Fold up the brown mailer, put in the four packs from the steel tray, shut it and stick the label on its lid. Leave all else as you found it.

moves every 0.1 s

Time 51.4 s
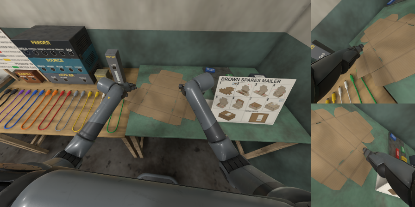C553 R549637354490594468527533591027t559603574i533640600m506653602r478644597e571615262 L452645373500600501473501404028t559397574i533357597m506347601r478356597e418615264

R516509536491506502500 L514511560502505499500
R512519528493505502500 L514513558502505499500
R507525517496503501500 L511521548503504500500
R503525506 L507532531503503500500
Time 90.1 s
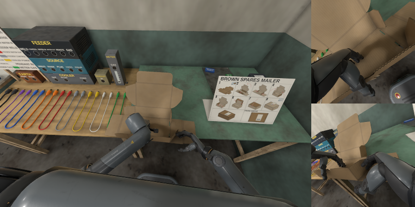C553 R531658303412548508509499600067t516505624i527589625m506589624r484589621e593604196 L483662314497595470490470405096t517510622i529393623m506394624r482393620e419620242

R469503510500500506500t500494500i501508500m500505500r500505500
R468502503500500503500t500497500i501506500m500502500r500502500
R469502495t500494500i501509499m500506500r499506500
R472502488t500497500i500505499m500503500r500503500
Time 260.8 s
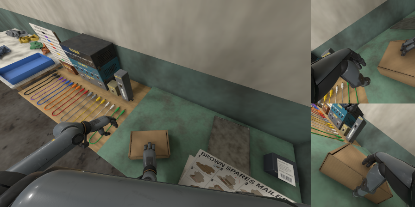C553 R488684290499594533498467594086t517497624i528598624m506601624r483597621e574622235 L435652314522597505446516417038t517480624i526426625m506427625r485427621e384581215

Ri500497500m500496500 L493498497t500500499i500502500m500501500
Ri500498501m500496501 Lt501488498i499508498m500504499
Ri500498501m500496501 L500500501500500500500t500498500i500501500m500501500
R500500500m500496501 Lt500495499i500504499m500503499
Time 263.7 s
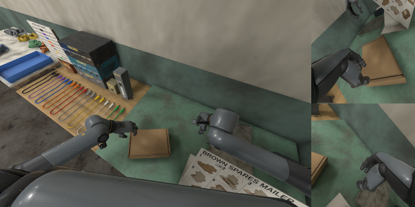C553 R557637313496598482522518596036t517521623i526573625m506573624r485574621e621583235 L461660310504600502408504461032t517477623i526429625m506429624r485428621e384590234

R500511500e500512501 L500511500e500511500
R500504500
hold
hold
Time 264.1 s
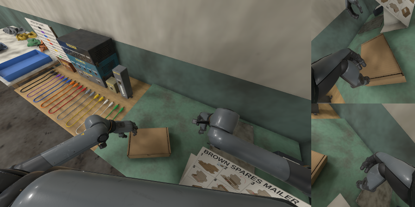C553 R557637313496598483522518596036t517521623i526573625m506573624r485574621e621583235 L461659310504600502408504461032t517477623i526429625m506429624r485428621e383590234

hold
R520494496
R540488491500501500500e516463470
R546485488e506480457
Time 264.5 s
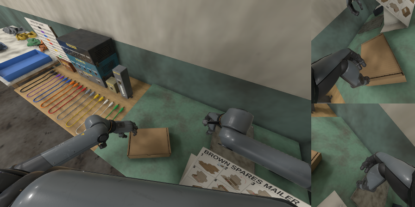C553 R568634311495598483523518596036t517521623i526573625m506573624r485574621e625575228 L461659310504600502408505461032t517477623i526429625m506429624r485428621e384590234

R544486489500501500500e494505451
R545486489e492502456
R552484488499501499500e496485459
R560482487499501499500e494483460
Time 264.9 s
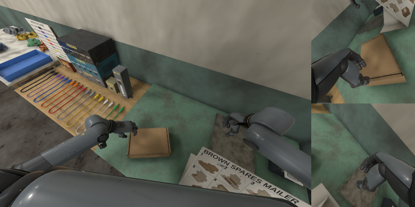C553 R590627306495598482524518595036t517521623i526573625m506573624r485574621e623573209 L461659310504600502408505461032t517477623i526429625m506429624r485428621e384590234

R564481486500502499500
R565480485
R566482483502501499500
R565486481504501499500
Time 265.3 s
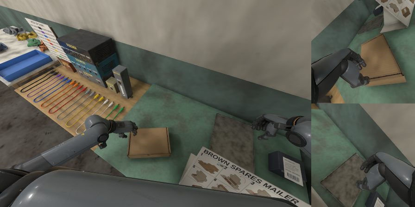C553 R618619300495599486526515595036t517521623i526573625m506573624r485574621e617571194 L461659310504600502408505461032t517477623i526429625m506429624r485428621e383590235

R563494476507501498500
R561502472511500496500
R558511465515499495500
R554517459519498494500
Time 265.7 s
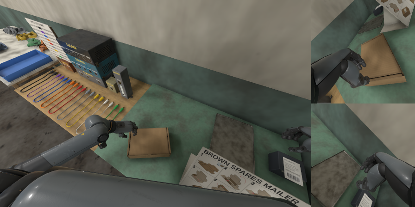C553 R645621287500600505525495597036t517521623i526573625m506573624r485574621e606576181 L461659310504600502408504461032t517477623i526429625m506429624r485428621e383590234

R547522453522499493500e451530473
R539525449524501492500e447534480
R532529444526502492500e447533488
R527531441527503491500e451539504
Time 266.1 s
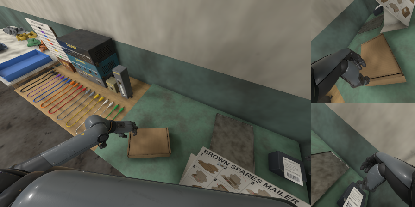C553 R662632265511590541525457587036t517521623i526573625m506573624r485574621e585589172 L461659310504600502408505461032t517477623i526429625m506429624r485428621e384590234

R523535443527503491500e461546522
R520540449526502492500
R514548466521501494500
R509552484515501495500
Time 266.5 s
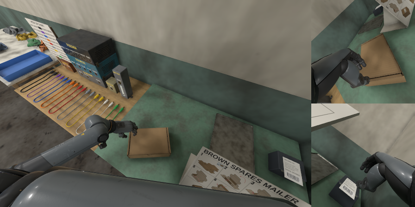C553 R671650247522569569522427565036t517521623i526573625m506573624r485574621e574607185 L461659310504600502408505461032t517477623i526429625m506429624r485428621e383590235

R505544497508500497500
R502530502503500499500
R500514501501500499500
R499504500
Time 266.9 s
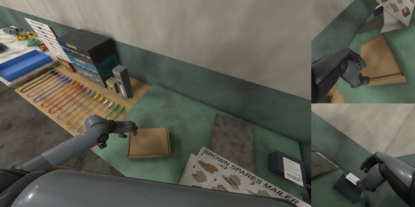C553 R672661247524563574520423560036t517521623i526573625m506573624r485574621e580611194 L461659310504600502408504461032t517477623i526429625m506429624r485428621e383590234

hold
R500500500
R501502500m500501500r500499500
R504512505t500504500i500498500m500499500
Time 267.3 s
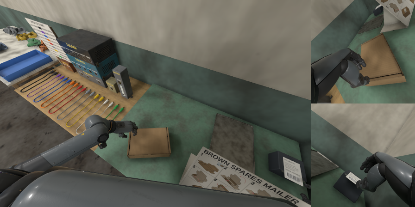C553 R672662247524564573520423561036t517521623i526573625m506574624r485573621e580611194 L461659310504600502408504461032t517477623i526429625m506429624r485428621e383590234

R507521511t500502500r500498500
R509524516t500501500i500499500m500500501r500497500
R510521518t500505499i500497499m500499500r500497500
R509513520t500501500i500498500m500496500
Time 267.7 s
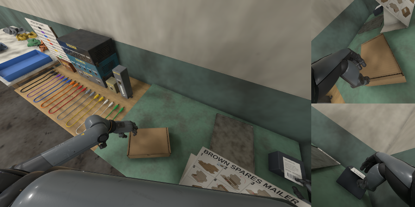C553 R676671254524563574520423560030t517525623i526570624m506573625r485570621e589611203 L461659310504600502408504461032t517477623i526429625m506429624r485428621e383590234

R508506519t500503500i500498500m500498500
R504502512t500499501i500500501m500498500
Rt500501500i500499500
Rt500499500i500500501m500499500
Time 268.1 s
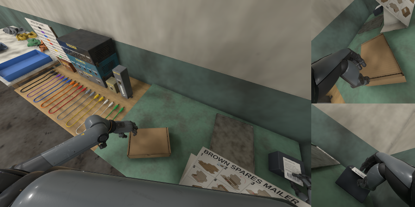C553 R677672259524564573520423561028t517525623i526569625m506570625r485570621e592611207 L461659310504600502408504461032t517477623i526429625m506429624r485428621e383590234

Rt500502500i500497500m500497500r500497500
Rt500504500i499495500m500495500r500495500
Ri499493499m500495500r500495500
Rt500504500i499494500m500495500r500495500
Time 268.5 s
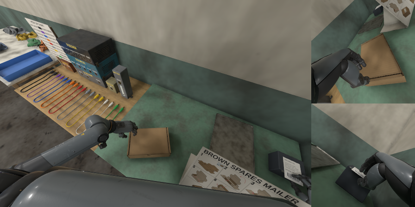C553 R677672259524564573520423561019t517529623i525563625m506565625r486565621e592611207 L461659310504600502408504461032t517477623i526429625m506429624r485428621e383590234

Rt500503500i500495500m500495500r500495500
Rt500503500i500495500m500495500r500495500
Rt500504500i499494500m500495500r500495500
Rt500504500i499495500m500495500r500495500
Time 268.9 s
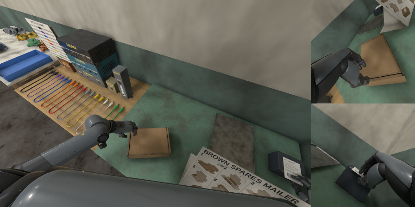C553 R677672259524564573520423561008t517533623i524557625m506559625r486559621e592611207 L461659310504600502408504461032t517477623i526429625m506429624r485428621e383590234

R500500501t500504500i499494500m500495500r500495500
Rt500504500i500499500m500495500r500495500
Rt500503500i500499499m500499500r500495500
Rt500506498i500495498m500499499r501494500
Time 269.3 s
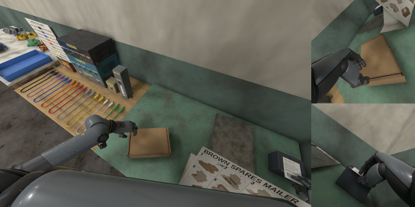C553 R677672259524564573520423561006t517534624i524555625m506556625r487552621e592611208 L461659310504600502408505461032t517477623i526429625m506429624r485428621e384590235

R500500501t501507498i499494498m500498498
R500493501501500500500i499493498m500496498r500498499 L500500500
R500485500502500500500t501507498m500498499r500497499
R499476498m500499500e487502484
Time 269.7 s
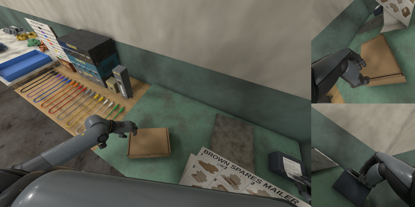C553 R677667259524562574520422559000t517537623i524552624m506553624r487549621e589612205 L461659310504600502408504461032t517477623i526429625m506429624r485428621e383590234

R498470495502500499500t501506498i500495499m500499500e484501480
R497466491t501506498
R497467491t501507498i500495498m500497499r500499499 L500500500
R498469492t501509498i500494498
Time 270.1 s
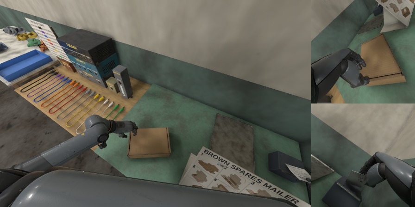C553 R676653256524561575519421558000t517538623i524550624m506553624r487548620e583612197 L461659310504600502408505461032t517477623i526429625m506429624r485428621e384590235

R498473493t501510497m500496499
R499484496i499493498
Rt501510496m500495498
Ri499492497
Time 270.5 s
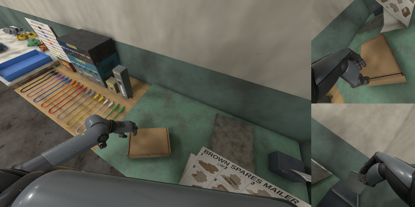C553 R676647254524561575519421558000t517538623i524550625m506552624r487547620e580611193 L461659310504600502408504461032t517477623i526429625m506429624r485428621e384590235

R500500500t501511496
R499497499499499501500
R491483498491496502500
R482467498483492504500e493475460
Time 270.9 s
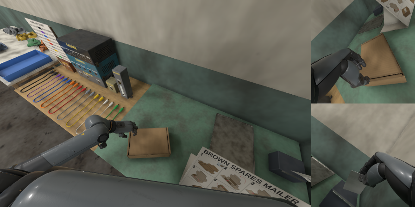C553 R673642253520568570518427566000t516538623i524550625m506552624r487547620e578609189 L461659310504600502408504461032t517477623i526429625m506429624r485428621e383590234

R471460501479490505500e495463452
R464462508479490505500
R459474522483493504500
R457487534489496503500e490487484 L500500500
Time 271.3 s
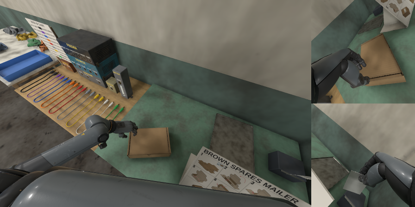C553 R656630259507586550513450585000t516538623i524550625m506552624r487547620e577594171 L461659310504600502408505461032t517477623i526429625m506429624r485428621e384590235

R457496540495499501500e485502496
R459501542498500500500e486506500
R459503542499501500500
R459504541499501500500 L500500500
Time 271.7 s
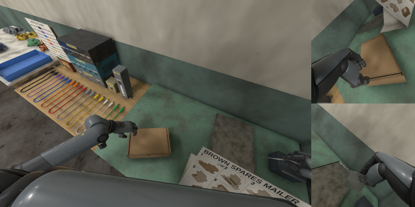C553 R638630277507589546514454587000t516538623i524550625m506552624r487547620e571594170 L461659310504600502408504461032t517477623i526429625m506429624r485428621e383590234

R459505541499501500500t502511497i500494498m500495498
R460505542499501500500e487522517
R459504541499501500500
R457504540499501500500e483525523
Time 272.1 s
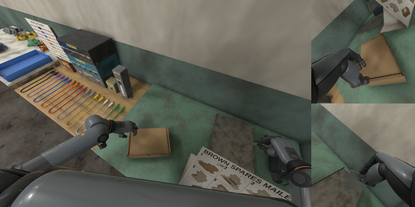C553 R619632294507589544515455588000t517538623i524550625m506552624r487547620e566603176 L461659310504600502408504461032t517477623i526429625m506429624r485428621e383590234

R454503536499501500500e489516516
R452502532499501500500e493510511
R450500527e492507508
R448499523500501499500e491506507
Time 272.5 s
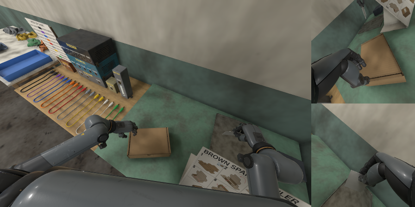C553 R597633308507590543517456588000t517538623i524550625m506552624r487547620e561608182 L461659310504600502408504461032t517477623i526429625m506429624r485428621e383590234

R446499520e490504505
R444498517500501500500e490504506 L500500500
R444498516m500495496e493505507
R444498516e498507509
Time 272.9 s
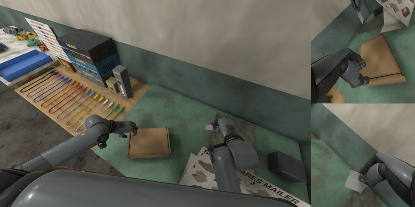C553 R573632315508590543518456588000t517538623i524550625m506551623r487547620e557611185 L461659310504600502408504461032t517477623i526429625m506429624r485428621e384590234

R444497516e504508513
R445498515501501500500e511510517 L500500500
R444500513502500500500e516510518
R444502509504498500500e511507515
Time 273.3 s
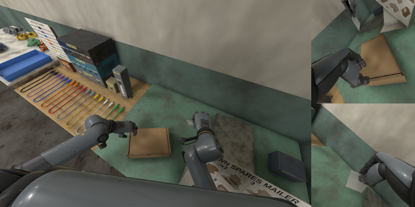C553 R548631321509589545518455587000t517538623i524550625m506551623r487547620e560615192 L461659310504600502408504461032t517477623i526429625m506429624r485428621e383590234

R444504502508496500500e508503507
R444507494512495500500e504499497
R446511487516493501500e504495490
R447515481518490501500e516495494
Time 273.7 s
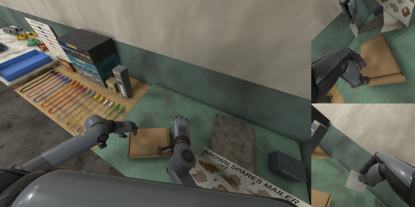C553 R523635318504579562512438578000t517538623i524550625m506551623r487547620e562615192 L461659310504600502408504461032t517477623i526429625m506429624r485428621e384590234

R448518477519488501500e534499508
R450519476520488501500
R455519477520488501500
R459517479519489501500
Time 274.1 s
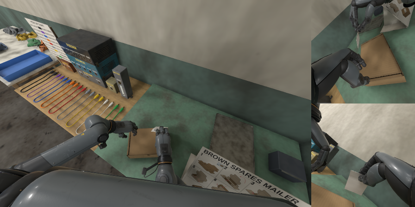C553 R501642308492557582500418557000t517538623i524550625m506551623r487547620e574616200 L461659310504600502408504461032t517477623i526429625m506429624r485428621e383590234

R467513484514492500500
R476508490510494500500
R488504495
R498502499501499500500
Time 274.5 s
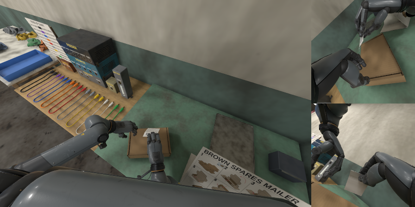C553 R492644304486547587497412547000t517538623i524550625m506551623r487547620e575619208 L461659310504600502408504461032t517477623i526429625m506429624r485428621e384590234

hold
hold
hold
L500500500
R502502500500498503500
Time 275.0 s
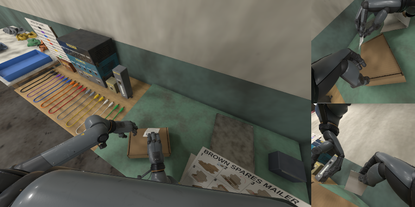C553 R493644304486547587497412547000t517538623i524550625m506551623r487547620e575619208 L461659310504600502408504461032t517477623i526429625m506429624r485428621e384590234

R504506500500493507500
R505511500500490510500
R505516500500490511500
R503519497499493508500
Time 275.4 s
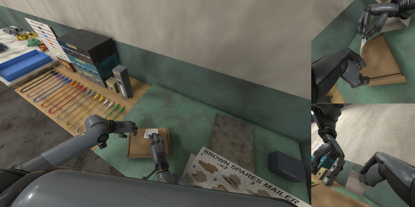C553 R494649304469544584503412547000t517538623i524550625m506551623r487547620e582618215 L461659310504600502408504461032t517477623i526429625m506429624r485428621e383590234

R501520491
R500520486500499500500
R500520484e495501496
R501520486e493502496 L510500501500501501500t500495500i500504500m500505500r500505500
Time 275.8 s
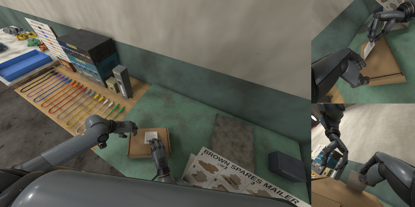C553 R494658299465543583504412547000t517538623i524550625m506551623r487547620e582618216 L461659310504600502408504461032t517477623i526429625m506429624r485428621e384590234

R501520489e493502499 L529502505500503501500
R501516493e494502500 L546503508499506502500t500499500i500501500m500499500
R501508497 L555503509499507503500t501493498i500504499m500501499
L555506509500506503500t500499500i500502500m500501500
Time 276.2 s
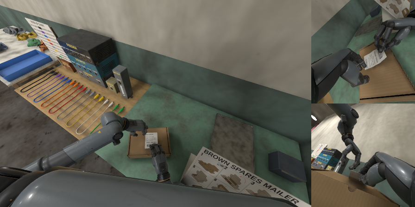C553 R495664295466543583504412547000t517538623i524550625m506551623r487547620e579619215 L478661313501600501405501468025t517473623i525432624m506431624r486433621e393602245

L550513508500506502500t500496500i500502500
L536518505500505501500t501491498i500505499m500503500
L516522502500502500500t500502500i500499500m500499500
L502518500m500500501
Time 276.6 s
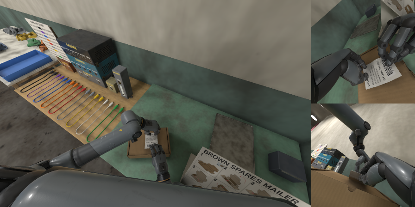C553 R494664295466543583504412547000t517538623i524550625m506551623r487547620e579619215 L493668315498600500403498474015t518466622i525436624m506434624r486433621e404610254

L498509500i500497501
Lt499503501
Li500498501m500499500
hold
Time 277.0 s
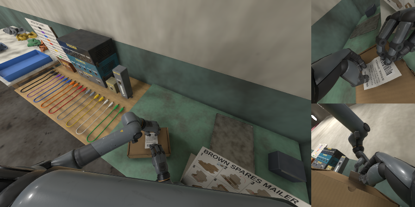C553 R494664296466543583504412547000t517538623i524550625m506551623r487547620e579619216 L494670316499600500404499474021t517472623i525435624m506434624r486433621e404610254

Rt501506498i500497499m500498499
Rt499500500i500501500m500499500 Li500497501
Rt500499500m500501500r500501500 Lm500499501
Rt500498500i500502501m500502500r500502500
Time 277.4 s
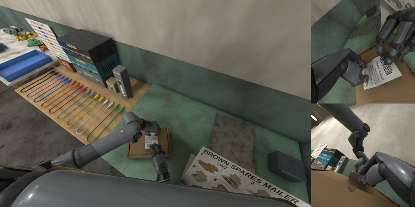C553 R494664295466543583504412547000t516536624i524549624m506552623r487548620e579619216 L494670316499600500404500474022t517472623i525435625m506434624r486433621e405610254

Rt501498500i501506502m500503500r500503500 Lt500502501
Rt501498500i500505501m500504500r500504500 L498504500i500496501
Rt501492499i501512500m500509500r499513501
Rt501489499i501513500m500510501r499511500
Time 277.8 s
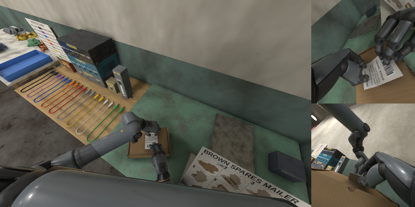C553 R494664296466543583504412547012t516530623i524557625m506559623r487557620e579619216 L494670316499600500404499474022t517472624i525434625m506434625r486433621e404610254

Rt501490499i501514500r499508500
Rt501493500i501505500m500504501r499506501 Lt499503500
hold
Rt502499500 Li500496500
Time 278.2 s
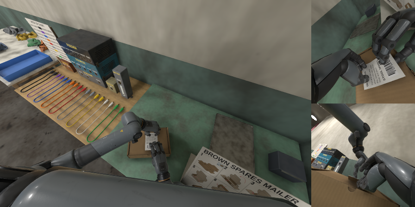C553 R494664296466543583504412547027t516521623i525566625m506565624r486564621e579619216 L494670316499600500404499474023t517473624i525435625m506434625r486433621e405610254

R500500498t502501500i500499499
R501500497t502502500r500501500
R501500495t501503500 Lm500499500
R501500494t501503500
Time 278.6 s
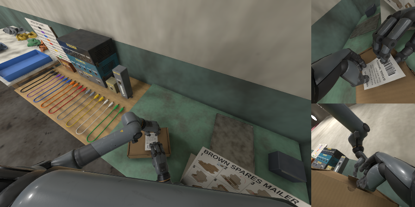C553 R495664295466543583504412547025t517523623i525565624m506565624r486565621e579619215 L494670315499600500404499474024t517474624i525432624m506434624r486433621e405610254

R502500494t501503500
R502499494 Lt500499500
R502499495t500502500 Lt500495499i500502500m500501500
R501500495t500502500 Lt501491498i500504499m500502499
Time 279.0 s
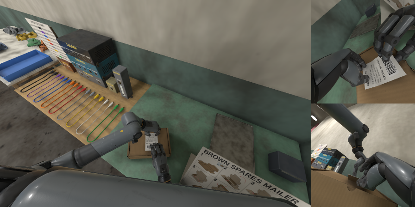C553 R495664294466543583504412547023t517525624i525565624m506565624r486566621e580619215 L494670315499600500404499474023t517472623i525432624m506434624r486433621e405610254

R501501495 Lt501490498i500505499m500503499
R501500496 Lt500503501i500500501m500499501
Lt499508502m500498501
R500500497 Lt499509502
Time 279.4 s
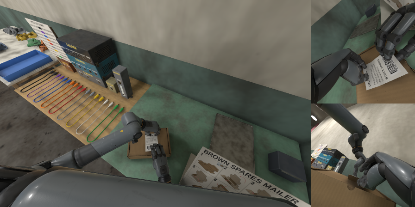C553 R496664293466543583504412547022t517526624i525565624m506565624r486566621e580618214 L494670315499600500404500474018t517469623i525436624m506434624r486433621e405610254

R501500497 Lt499507501i500497501
R501500497 Lt499507501i500496501
R501500497 L497504500t499507501
R501500496
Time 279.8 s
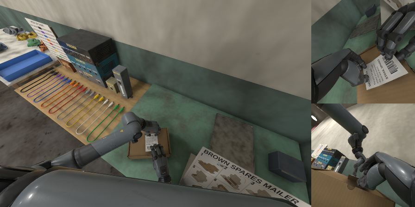C553 R496664292466543583504412547022t517526624i525565624m506565624r486566621e581618214 L494670315499600500404499474021t517472623i525436624m506433625r486433621e405610254

Lt499506501i500495501
R501500499t499501500
R501500499t499502500
R501500498 Li500495501
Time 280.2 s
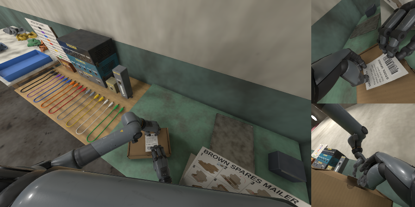C553 R496664291466543583504412547020t517528624i525565624m506565624r486566621e581618213 L494670316499600500404499474022t517472623i525435624m506433625r486433621e404610254

R501500498t500501500 Li501494501
Lt499507501
hold
hold
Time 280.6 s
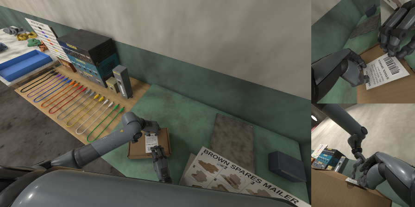C553 R497664290466543583504412547020t517528624i525565624m506565624r486566621e581618213 L494670316499600500404499474025t517475624i525433625m506433625r486433621e405610254

hold
R502499495 Lt500504501
R505497488t500497500i500503500m500503500r500503500 Lt500503501
R509493480t500491500i501509500m500509500r499508500
